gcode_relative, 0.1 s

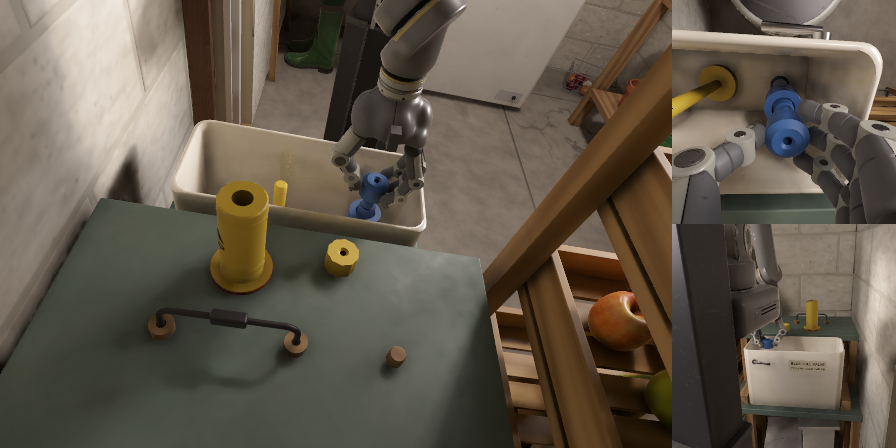R 459 114 907, -2 5 -100, -28 96 5, 40, tips 0 -30 176, 30 22 177, 0 34 179, -30 22 177. Camera 980 145 1392, -64 -9 -76, -34 92 17

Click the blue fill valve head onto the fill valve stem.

G91 G1 X-0.9 Y-0.3 Z-3.6 A0.0 B0.0 C0.0 S25.2
